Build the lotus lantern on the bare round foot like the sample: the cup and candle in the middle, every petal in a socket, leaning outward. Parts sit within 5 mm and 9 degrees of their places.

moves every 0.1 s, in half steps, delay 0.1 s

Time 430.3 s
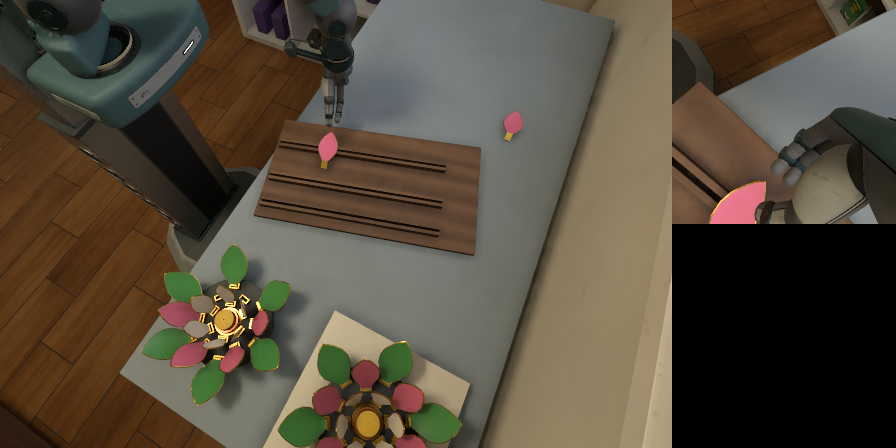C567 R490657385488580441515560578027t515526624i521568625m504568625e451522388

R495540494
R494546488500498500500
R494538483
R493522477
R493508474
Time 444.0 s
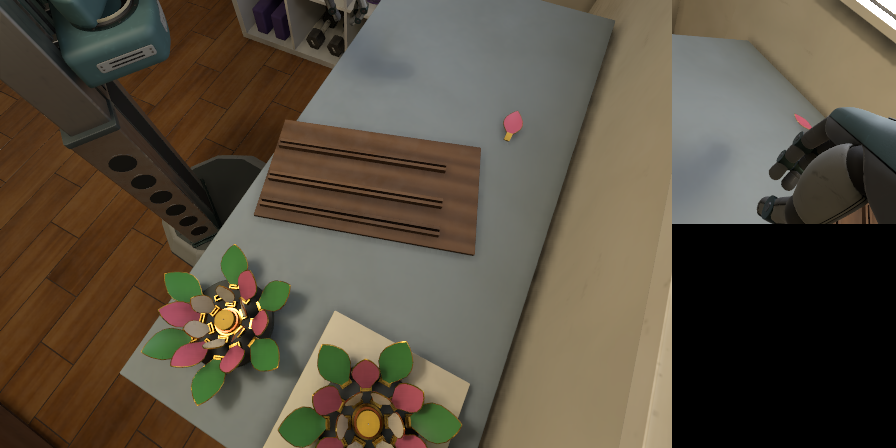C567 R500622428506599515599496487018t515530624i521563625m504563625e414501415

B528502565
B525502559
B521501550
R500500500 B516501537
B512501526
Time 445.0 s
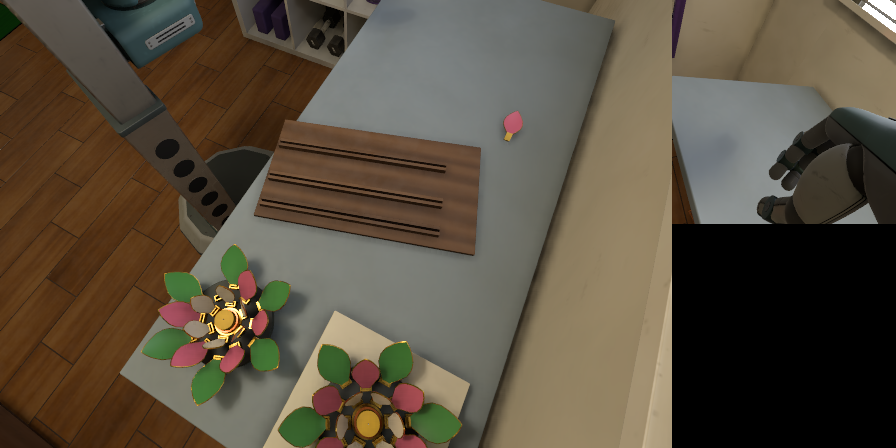C567 R505621468502599516599496511018t515530624i521563625m504563625e425501438

R503502501 B513500447
B516500438
R501500497 B518499430
B520499425
B520499422
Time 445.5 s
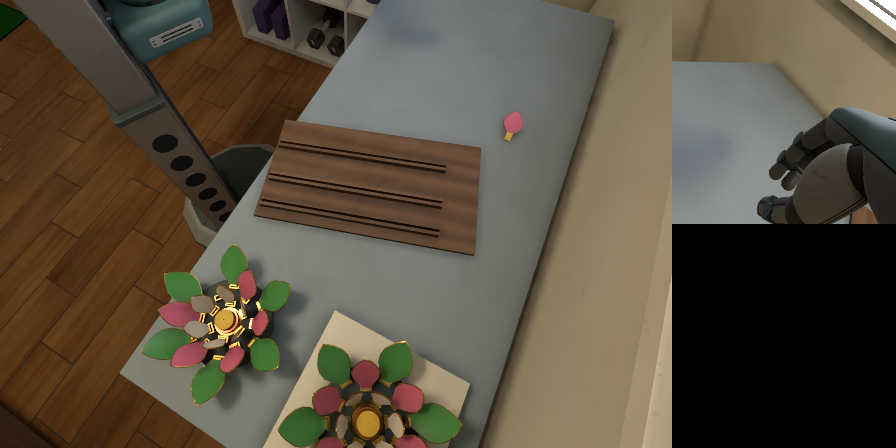C567 R520622446505599515599496490018t515530624i521563625m504563625e434501433

B520499423
B519499427
B517499435
B514499444
B511500456
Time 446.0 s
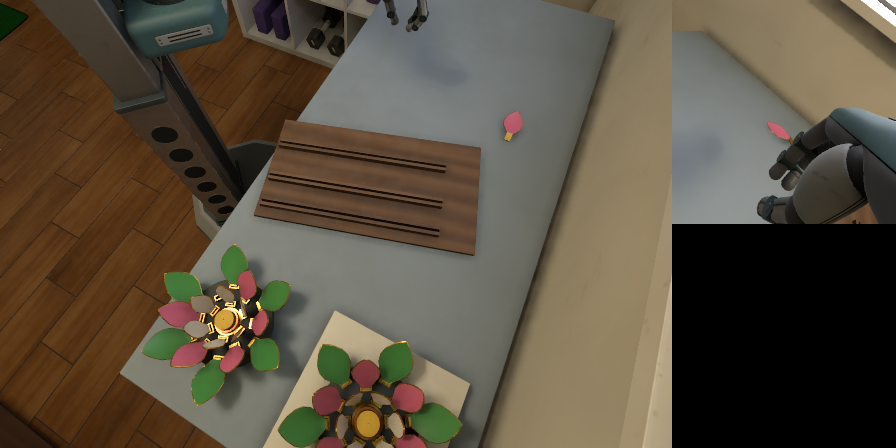C567 R531622415509599513593496464018t515530624i521563625m504563625e445501425

R498498501 B508500471
B504500486
R499500503
hold
hold
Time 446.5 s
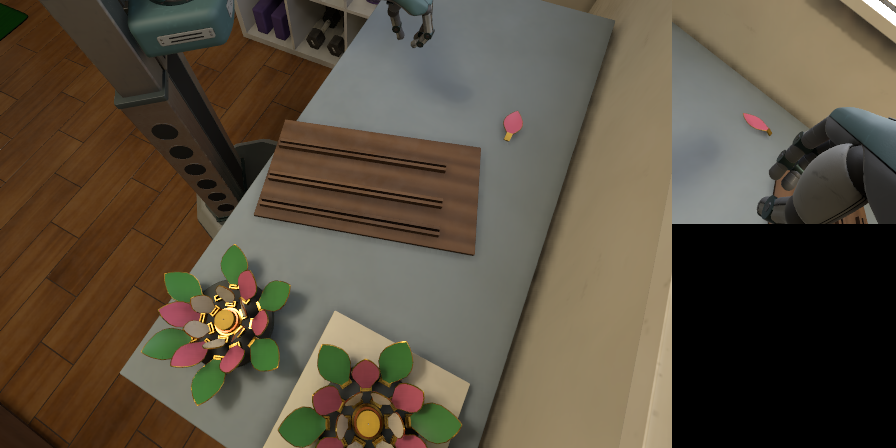C567 R532622406510599512591496458018t515530624i521563625m504563625e448501421

hold
hold
hold
Ri500501500
Rt500494501i500509502m500495496
Rt499480503i498523503m501483482
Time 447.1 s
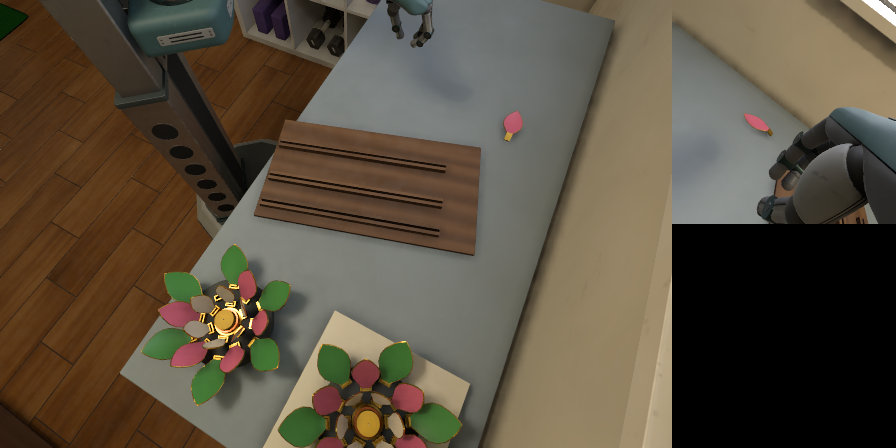C567 R532622406510599512591496458018t515530624i521563625m504563625e448501421

Rt500466501i496533501m502481466
Rt501465498i495533497m502486457
Rt501475496m501497469
Ri498510497m500500484
Rm500500494
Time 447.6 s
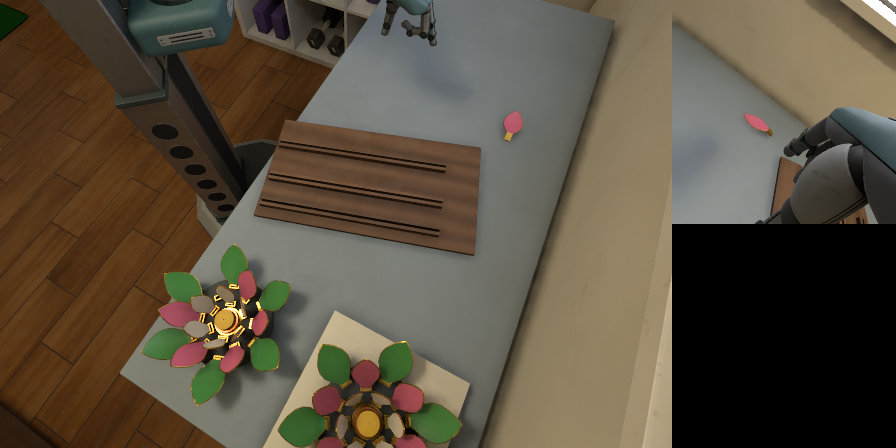C567 R532622406510599512591496458064t516493625i516601625m506543580e448501421

hold
R507500496t500508501i500490501
R528500485500502500500t500511501i500488501
R555502472t500513500i500487500
R585506456498504501500t500511497i500488491
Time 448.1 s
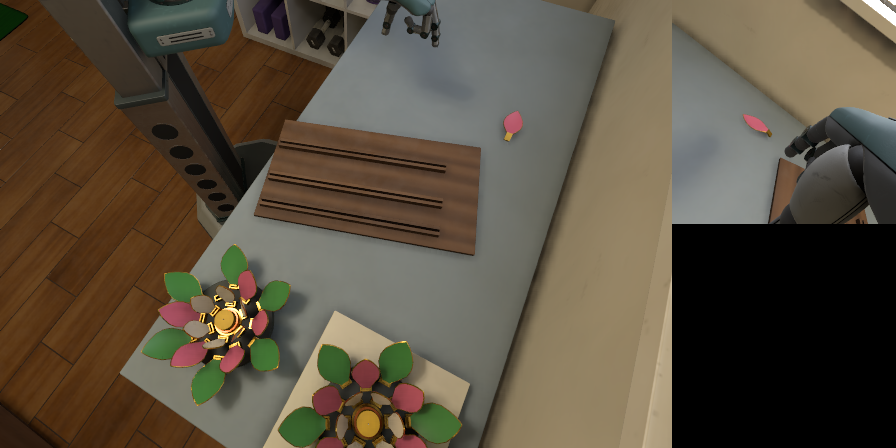C567 R534622405510599512590496457060t515495624i516596625m506543575e450501421

R607510445t500511491i500487484
R616516441497504499500t500513483i500488484
R616522438t500510485i501490490
R615530439499504498500t500511490i501490497
R614542441t501511496i501491499
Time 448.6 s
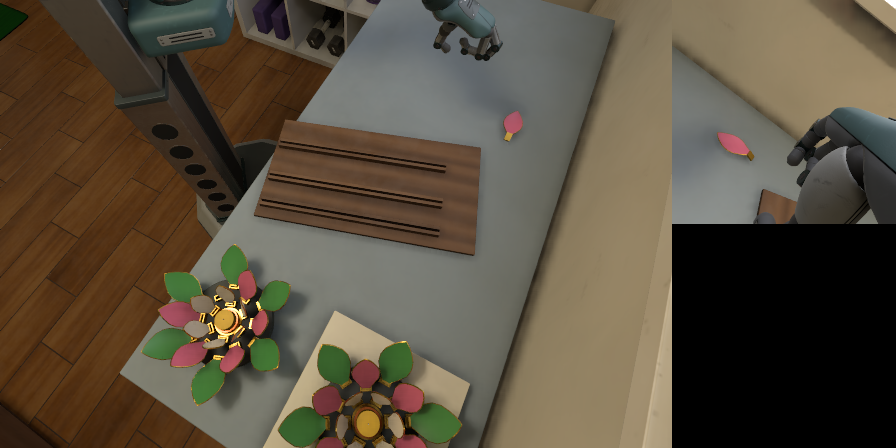C567 R561625392509599511589497455031t516514610i516577609m506543575e468514414

R608556444497502499500t501510499
R601572448t500501499i500499499
R589588454t500499499i501498499m500500498
R573602462t500499500i500498500m500501500
R552612473t500503500
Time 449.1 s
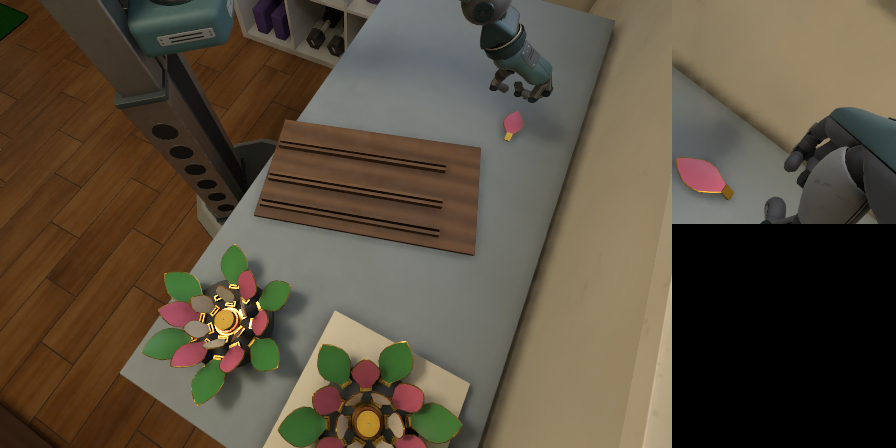C567 R589641379508599510589497454018t516523606i517569607m506543574e488541406

R532610484t501504501m500500501
R516590492t501500500
R506562495t500502499i500497499m500500499
R501530497t500499500i500499500m501500500
Rt500502499i500498499m500500499
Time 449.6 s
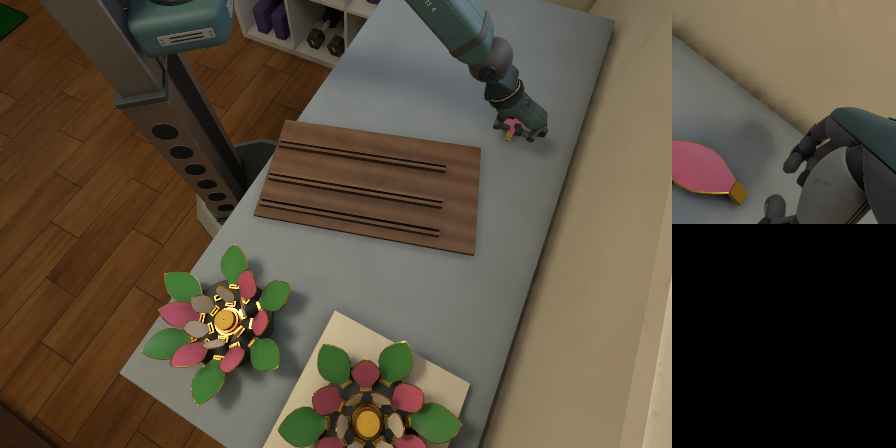C567 R597666375509599510588497454015t517525606i517566608m506543574e495567403

Rt500501500i500501500m500500501
hold
R500500500500500500500
hold
R504508512
R509520527502498499500
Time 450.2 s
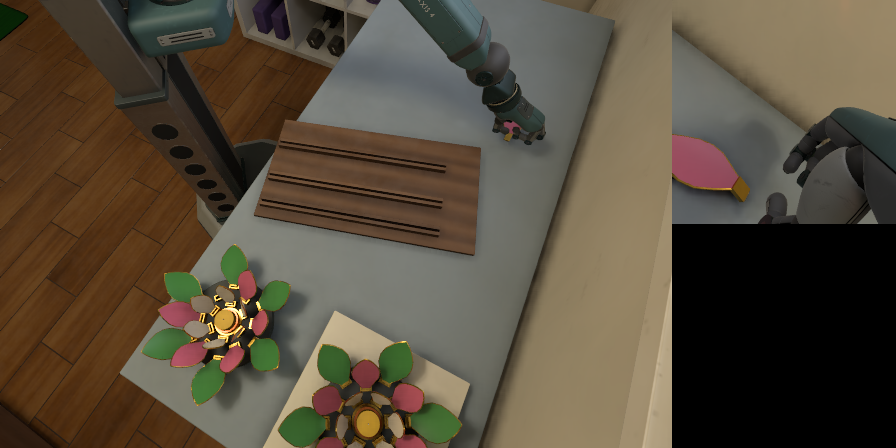C567 R597667375510599510588496453013t517527606i518566607m506543574e495568403

R512532532502496499500
R511534530
R506534520
R502528508
R501518502
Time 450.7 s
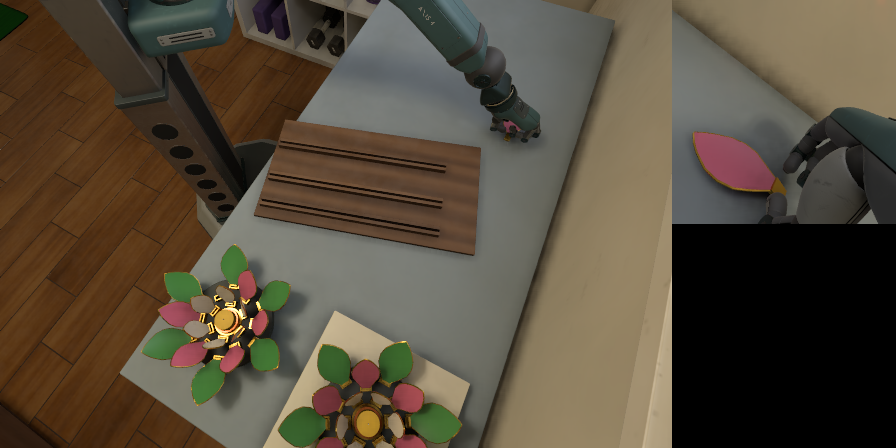C567 R600675381510599511589496455013t517527606i518566607m506543574e497575405

hold
hold
R500500500t500502500i500498500
Rt500504500i500496500
Ri500496500
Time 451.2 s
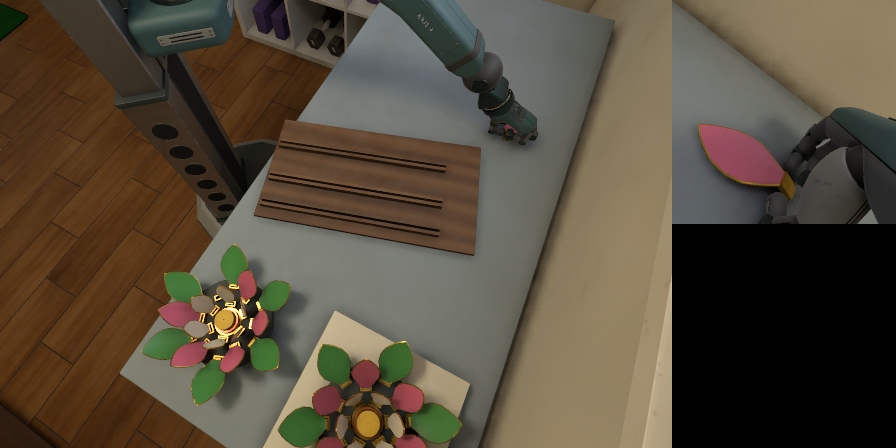C567 R600677381510599511589496455012t517528606i518566607m506543574e497577405

Rt500504500i500495500
Ri500495500
hold
Rt500497500i500495500
Ri500498500
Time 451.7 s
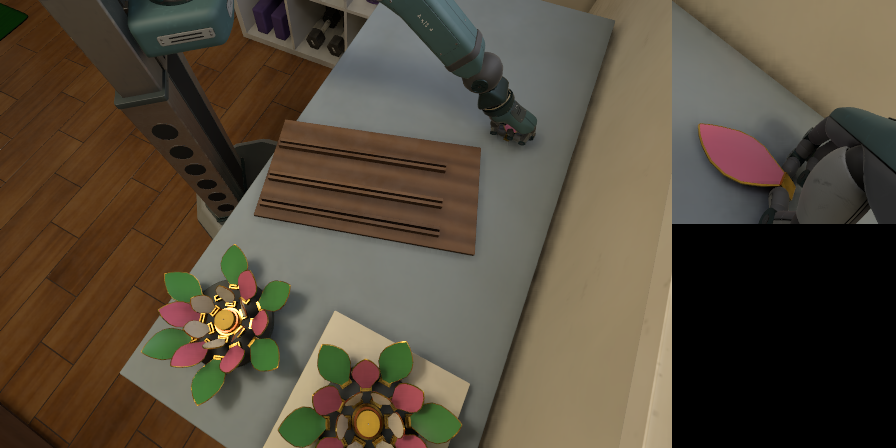C567 R600677381510599511589496455004t517532606i518560608m506543574e497577405

Rt500501499i500499499m500500499
Rt501504499i501498498m500500497
Rt501507498i501496497
R500496500m500500497
R500492500i500495498m500500497
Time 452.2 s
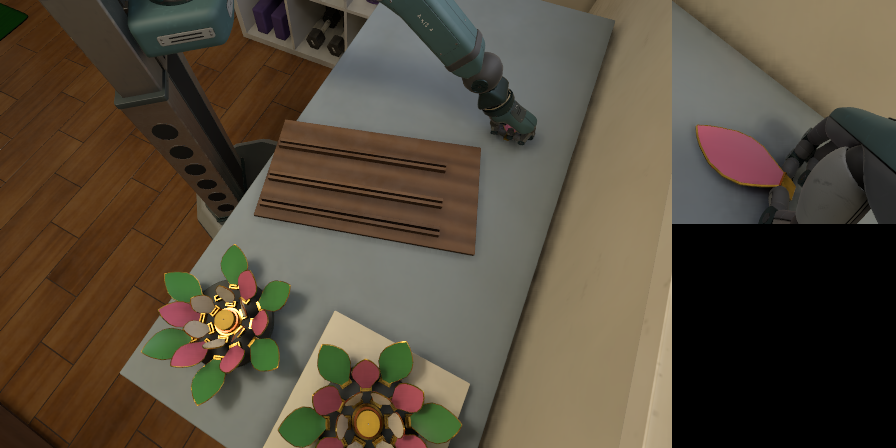C567 R600677381510599511589496455003t518533605i519558607m506544572e497577405

R500486500t500504499m500500497
R500480500m500500497
R500474500t500504498i501494498m500500497
R500468500m500500497
R500474500
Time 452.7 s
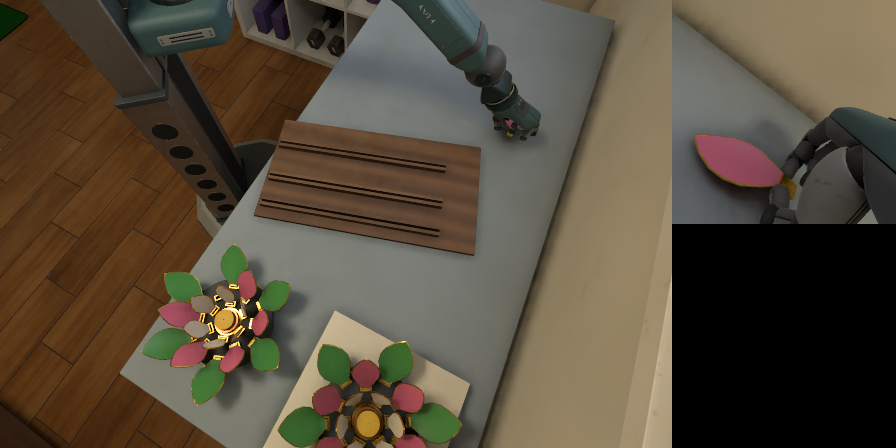C567 R600672381510599511589496455001t518534606i519557607m506544567e497574405

Rm500500497
R500498500
hold
Rm500501498
R492484497
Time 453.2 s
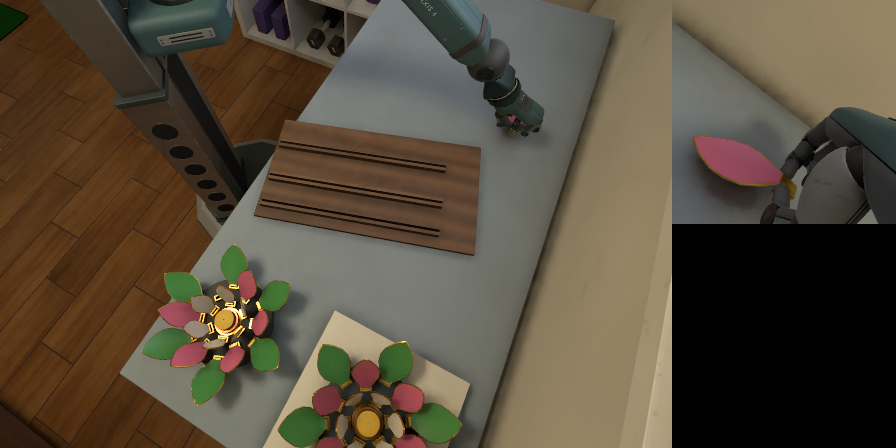C567 R600669381510599511589496455001t518535605i519557607m506544564e496571405

R483464493498498501500
R459452476495496503500
R426454457489496505500
R401466443488496506500
R388480436486496507500
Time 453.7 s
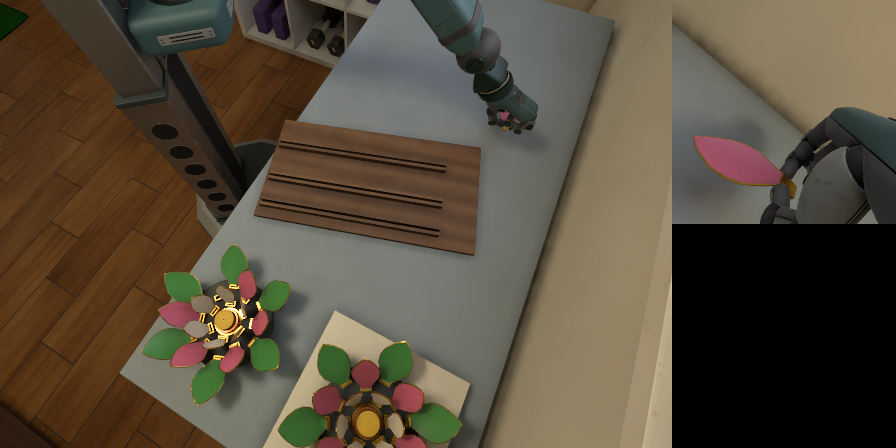C567 R588660375508600506590495458001t518535605i519557607m506545563e493556403

R382492432484496508500
R380498429484496508500
R380502429484498508500
R383504430487500509500
R405514441488500508500
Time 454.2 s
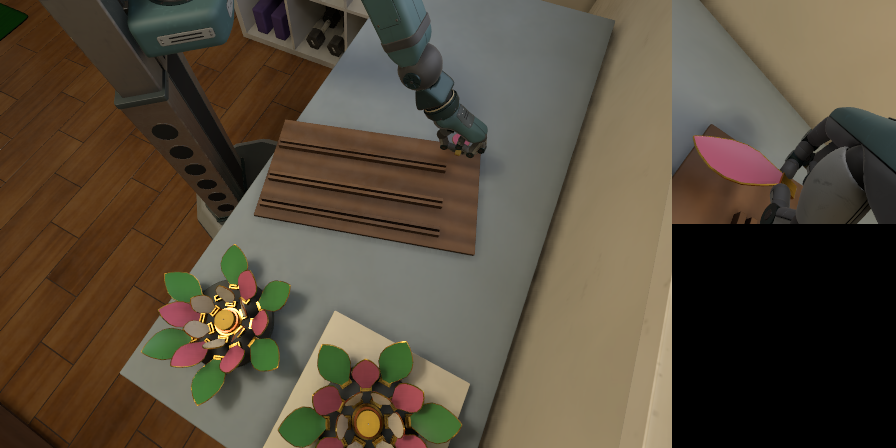C567 R557659356502600492592495461001t518535605i519557607m506545563e482539395

R432528459492500506500
R463536476
R485536488
R495534496501500502500
R499534498
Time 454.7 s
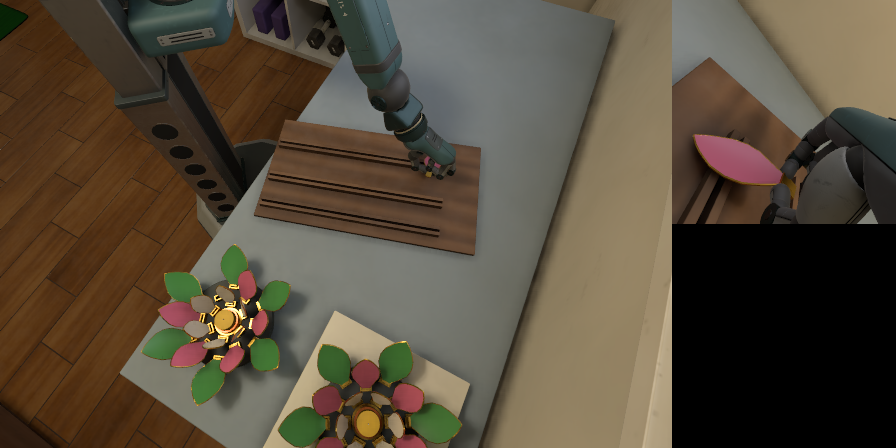C567 R545666349498599487592496460001t518535605i519557607m506545563e478539389

R499532498500500500500
R502530499t500503499
R500520500t500501500i500498499
R500508500t500499500i500501500
Rt501497500i500503500
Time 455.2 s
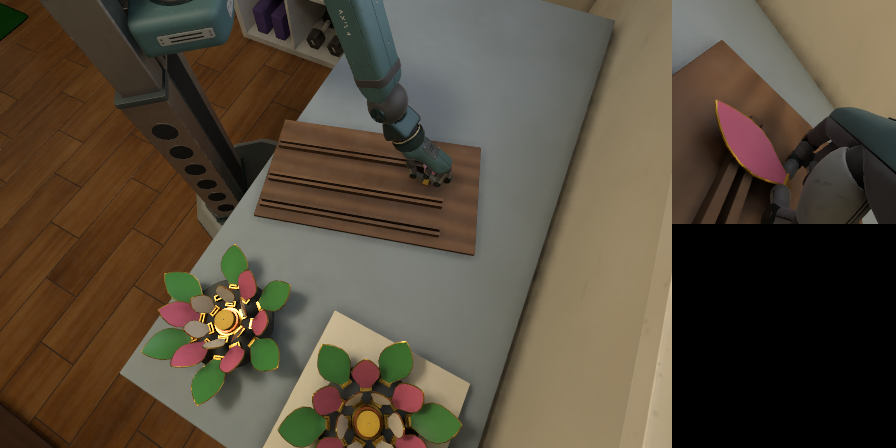C567 R545673348498599487592497460001t517534606i518557608m506545563e481545387

Rt500495500i499504500
Rt500493501i499507500m500499504
Rt500496501m500498507
R498500501t500499500m500498508
Rt500501500i500501500m500500506
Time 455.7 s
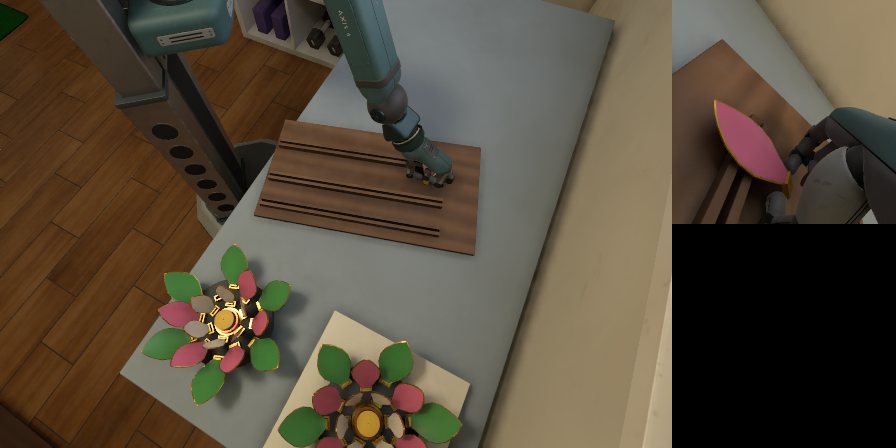C567 R545673348498599487592497460011t517528606i518565608m506543567e481545387

R500500500m500501505
hold
hold
R500484500t500499500i500501500m500500501
R500464500
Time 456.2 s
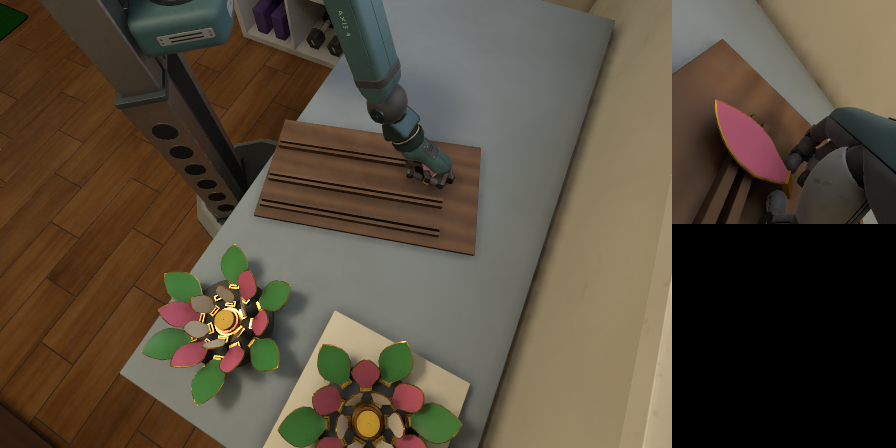C567 R545673348498599487592497460011t517529606i518565608m506544573e481545387

R500446500m500500501
R500438500t500499500
R500444500
R500456500
R500474500
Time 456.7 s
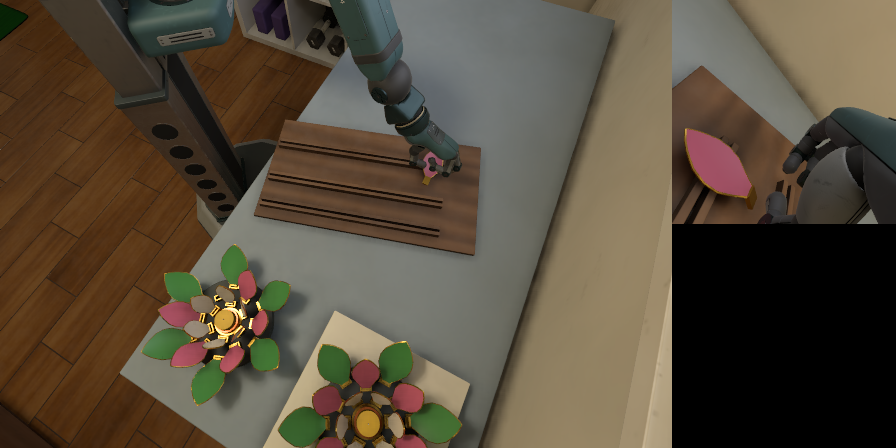C567 R545659348498599487592496460012t517527606i518566608m506543574e477536390

hold
hold
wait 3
Rt500497504i499504506m500500504
Rt500487514i499516515m499502520
Rt500474518i501530517m498522542
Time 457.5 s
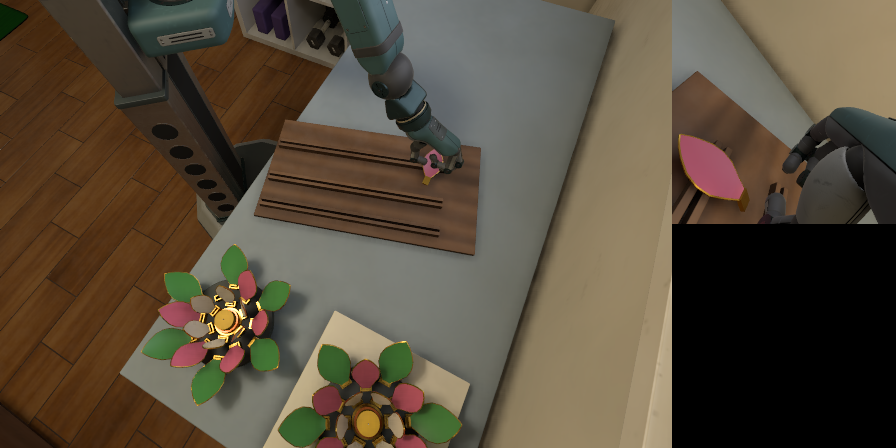C567 R545657348498599487592497460015t517526608i517569611m506543577e475533390

Rt499467513i503534509m498555545
Rt499474505i505523502m499554531
Rt498486499m500541511
Rt498493498m500520500
Rt499497499
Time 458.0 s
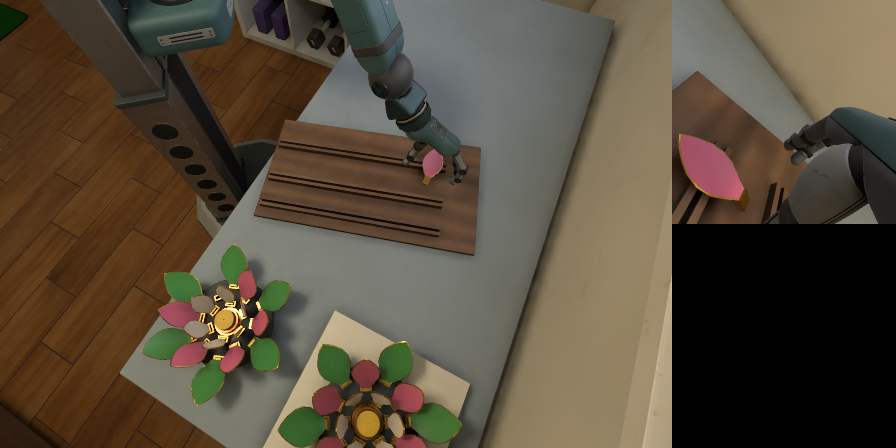C567 R545657348498599487592497460096t516490624i521604625m504600626e475533390

Ri500502499
R501496502500498500500t500507501i500495500m500494500
R505482509497490508500t500511501i500489500m500488500
R508468520496476518500t500515501m500488500
R515470537491456534500t500512500i500494499m500488500
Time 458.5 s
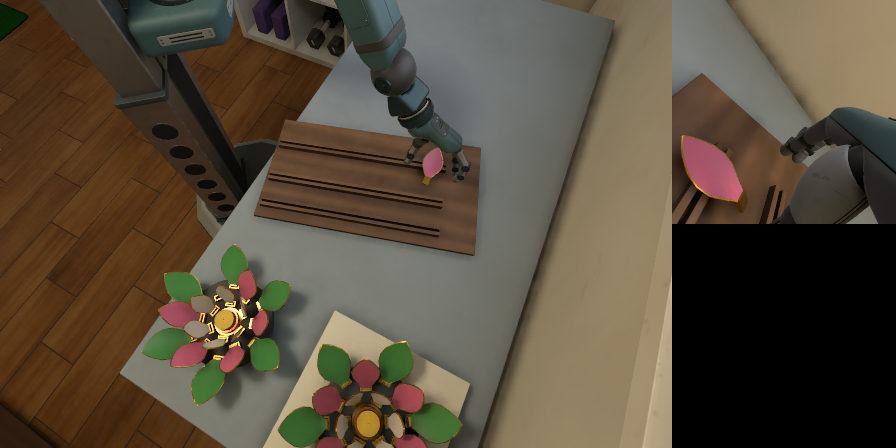C567 R545655350495599485594500465084t516496624i521594627m504597625e475532391

R521482550488436547500t500512500i500492499m500488500
R524494555488424551500t500513500i500489500m500488500
R523500553491418552500t500513500i500489500m500488500
R521500550494416550500t500511500i500489500m500488500
R522500547500416547500t500509500i500488500m500488500
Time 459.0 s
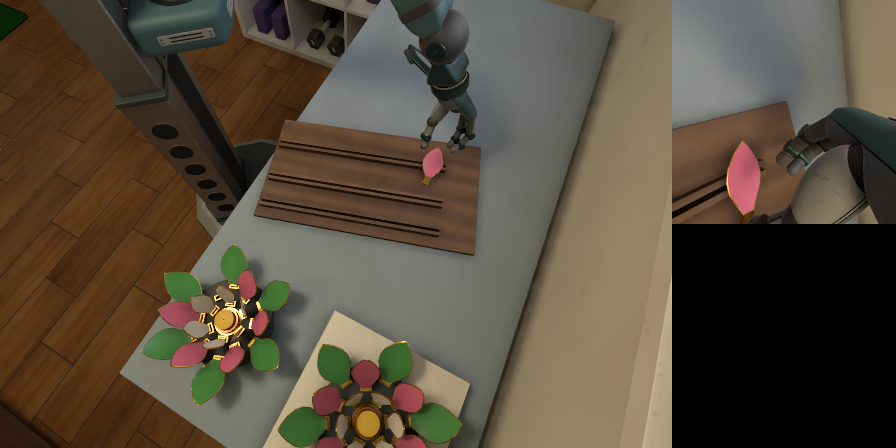C567 R550651361471588464589539525050t515515625i521581626m504580625e479533398

R522504543502416544500t500509500i500489500m500495500
R522512538506422538500t500502500i500494500m500495500
R515524526506442529500t500503500i500496500m500497500
R508532516505464518500m500499500
R503524505502484508500t500506499i500495499m500498500
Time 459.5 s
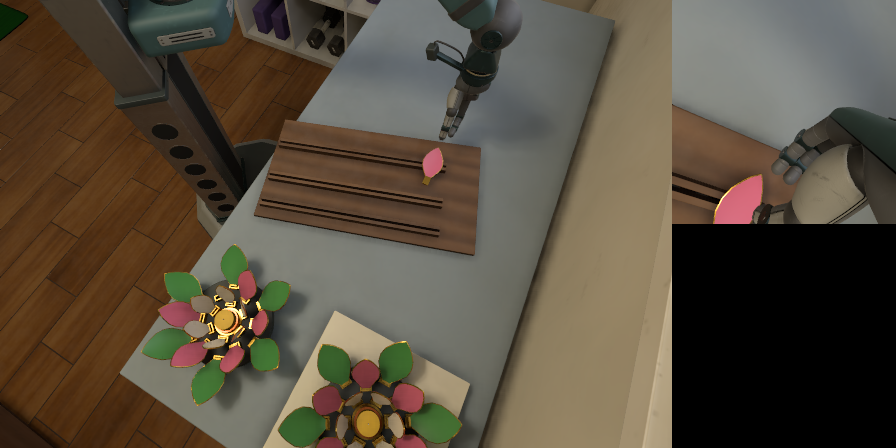C567 R555654370473580447539560570031t515523625i521569626m504570625e489547402

Rt500502500i500498500m500499500
R500500500500500500500i500501500
hold
R500504500
R496522500500498500500
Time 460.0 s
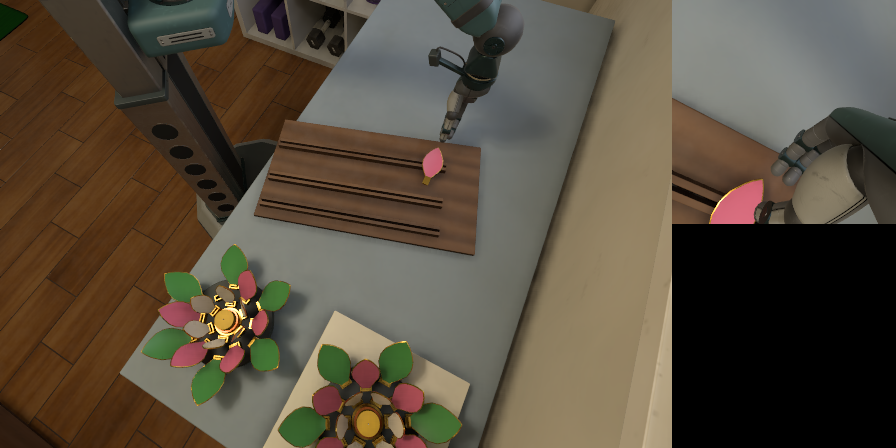C567 R555656371473580446535560572028t515525625i521568625m504569625e491551402

R492540497500494500500
R489546492500492500500
R489542488499492498500
R488526481
R488512477
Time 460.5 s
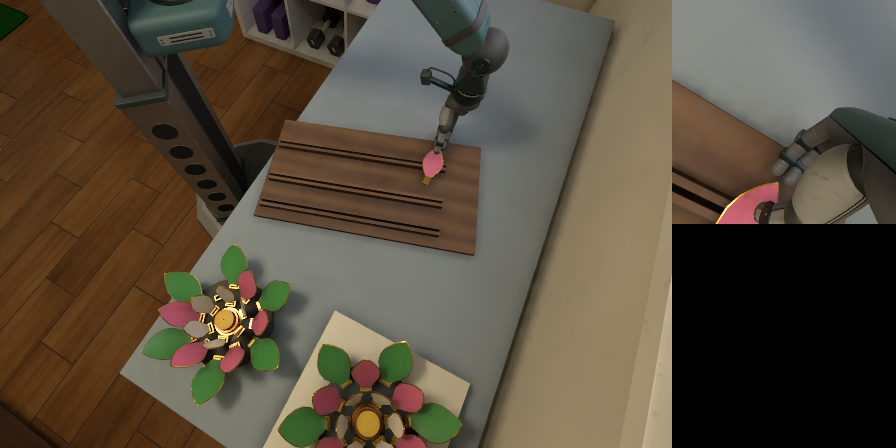C567 R553666369477580444531560574028t515525625i521568625m504569625e492555401

R488502472
R489498474
R492490480
R492482484
R494476488
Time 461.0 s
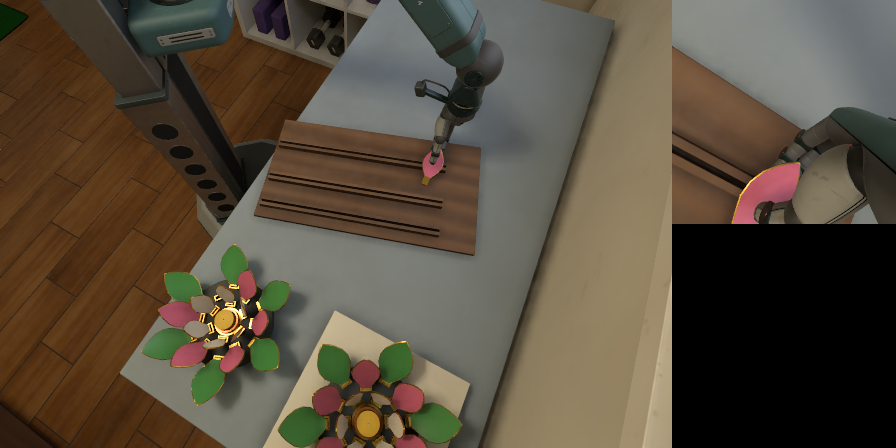C567 R550665362477580444531560574028t515525625i521568625m504569625e490555397

R495470489
R495468489
R495472489t500505500i500495500m500495500
hold
R503498501t500505500i500494500m500495500
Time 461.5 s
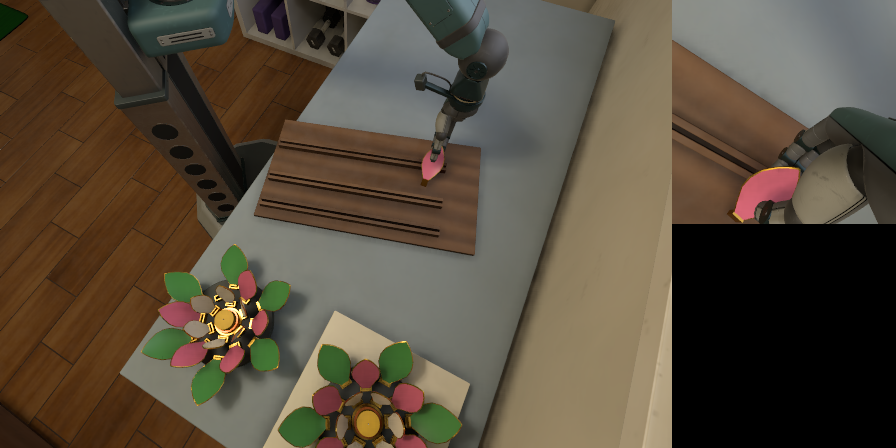C567 R549658359477580444531560573024t515527625i521567626m504566625e488550396

R503504505t500505500i500494500m500495500
R503504505t500505500i500494500m500495500
R501504506t500505500i500494500m500495500
R503506505t500505500i500494500m500495500
R503506505t499505500i500494500m500495500
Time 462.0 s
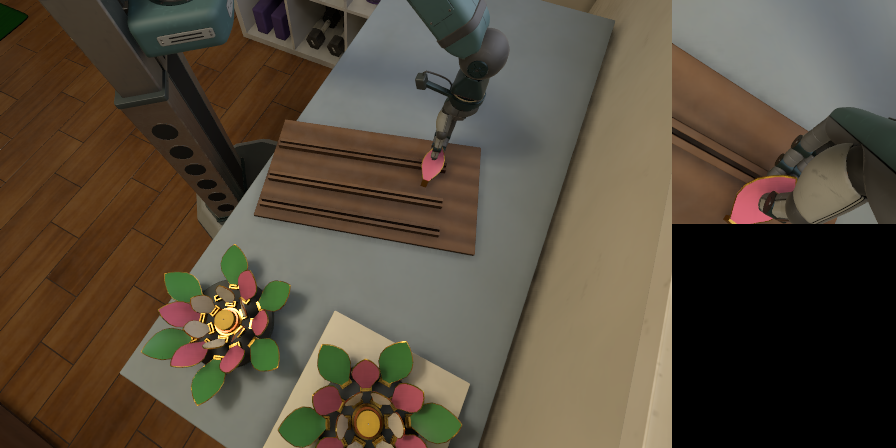C567 R549659361477580444531560574009t516535625i521558626m504559625e488551397

R503504505t499505500i500494500m500495500
Rt500505500i500495500m500495500
Rt500502499i500497499m500499499
Rt501506498i500495498m500499499
Rt501510496i500494497m500499498
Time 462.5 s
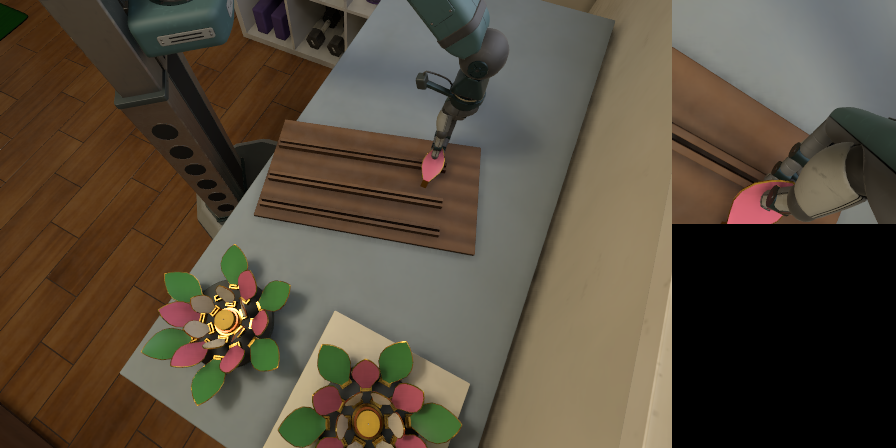C567 R550660361477580444531560574001t515537625i521552626m504554626e489551397

R500496500i500498498
R500490500t502510497i500499499
R500482500
R500476500
R500468500
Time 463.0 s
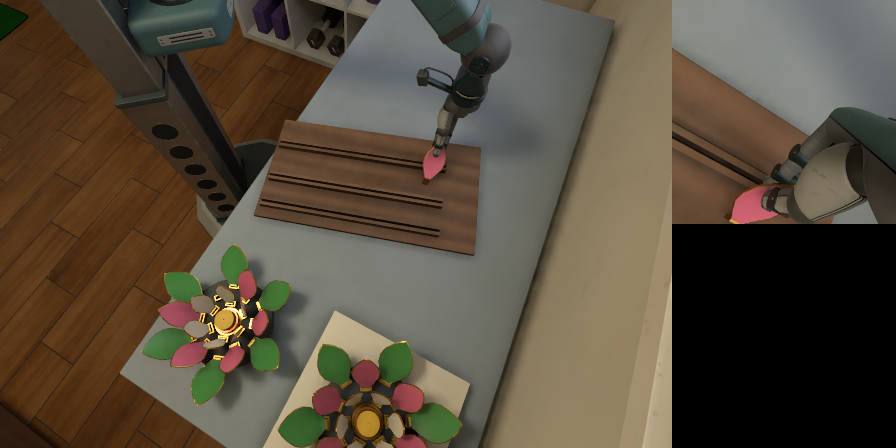C567 R550657361477580444531560574000t514537625i521550625m504554625e488550397

R498462501
R498474501501500502500
hold
hold
hold
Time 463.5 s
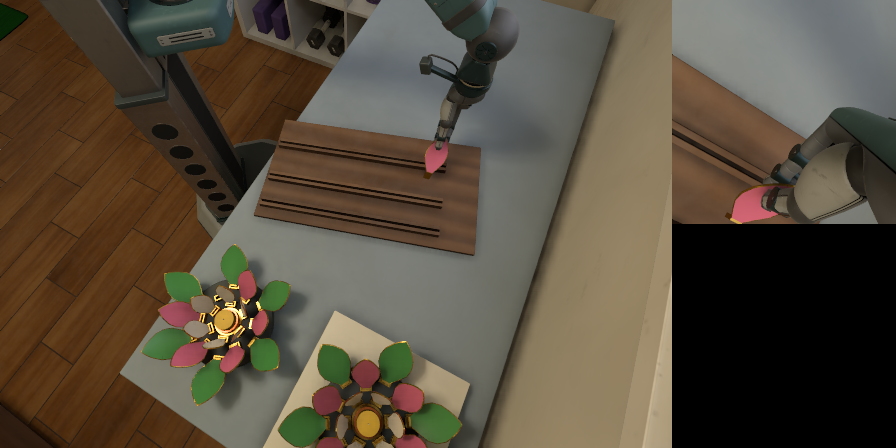C567 R550652362477580445531560574000t514537625i521550625m504554625e487546398

hold
R497472499500504500500
R490440498500510500500
R468412494500532500500
R444400491500558500500t503510497i500499499m500499500
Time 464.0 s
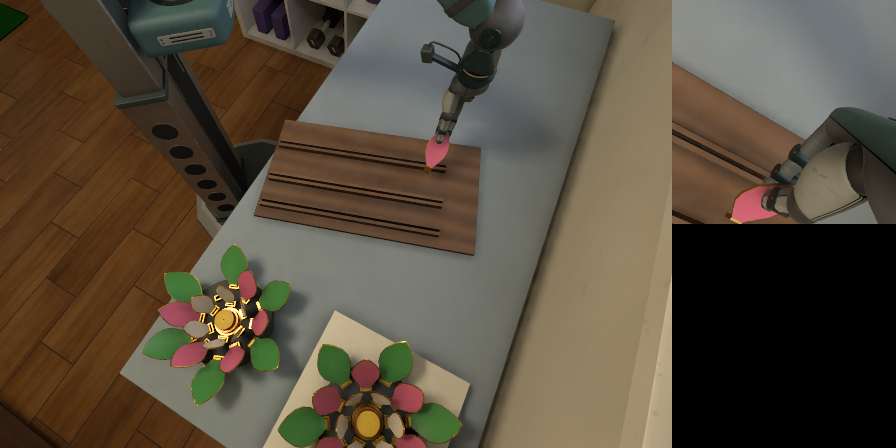C567 R548643361473580446535560572000t514537625i521550625m504554625e485542398

R424410487500582500500
R414430486500598500500
R413450484500604500500
R418462484500606500500
R425472485501606502500
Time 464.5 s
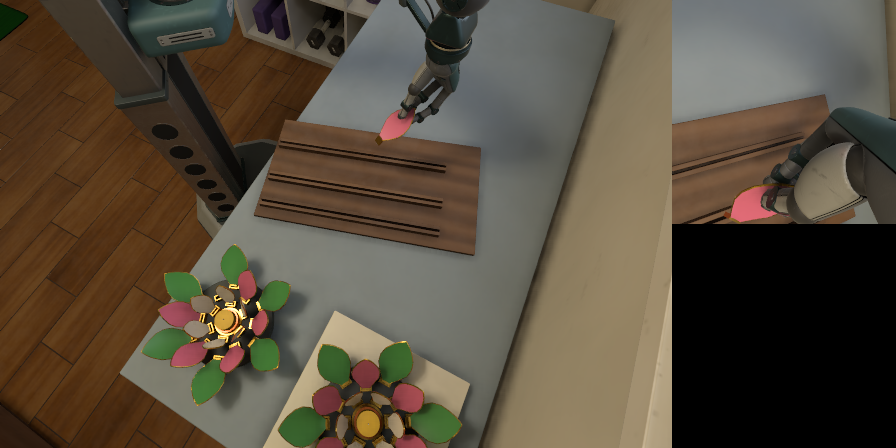C567 R526624359443580482577560523000t515537625i521550625m504555625e470522398

R430480482501604502500
R434486480500604500500
R436490477500604500500
R439492473500604500500
R441496468501604502500
